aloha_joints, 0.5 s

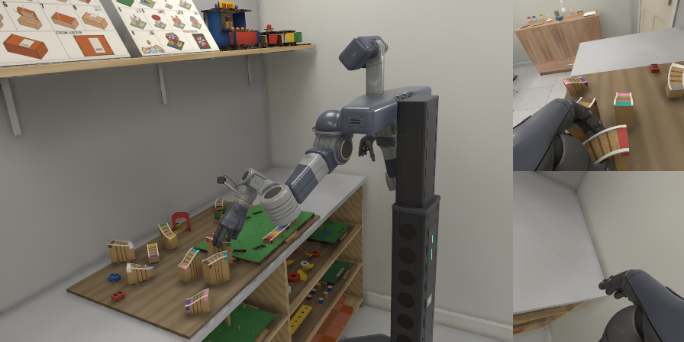R joints 88 29 -26 116 29 -104 -10, 299 -521 173, 0 0 -100, 83 -56 0, 96, tips 15 -12 123, 21 106 124, 4 106 125, -13 107 122, -28 104 102. L joints 84 69 -104 112 26 -105 152, 385 464 113, 40 18 -90, 42 -91 0, 31, tips 15 -23 124, 23 -69 125, 6 -70 125, -9 -40 58, -21 -40 53. Torso joints 638. Base. Camera -551 1346 725, 62 -73 -28, -78 -63 -8
[1.459, 1.210, -1.813, 1.963, 0.446, -1.836, 2.651, 0.32, 0.015, -0.023, 0.124, 0.023, -0.069, 0.125, 0.006, -0.070, 0.125, -0.009, -0.040, 0.058, -0.021, -0.040, 0.053, 1.538, 0.505, -0.461, 2.021, 0.500, -1.817, -0.172, 1.00, 0.015, -0.012, 0.123, 0.021, 0.106, 0.124, 0.004, 0.106, 0.125, -0.013, 0.107, 0.122, -0.028, 0.104, 0.102, 0.638, 0.000, 0.000, 0.000]

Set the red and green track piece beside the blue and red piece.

[1.456, 1.224, -1.777, 1.980, 0.468, -1.862, 2.633, 0.17, 0.015, -0.037, 0.121, 0.023, -0.063, 0.124, 0.006, -0.064, 0.124, -0.010, -0.043, 0.055, -0.021, -0.041, 0.052, 1.538, 0.505, -0.462, 2.021, 0.500, -1.817, -0.172, 1.00, 0.015, -0.012, 0.123, 0.021, 0.106, 0.124, 0.004, 0.106, 0.125, -0.013, 0.107, 0.122, -0.028, 0.104, 0.102, 0.638, 0.000, 0.000, 0.000]
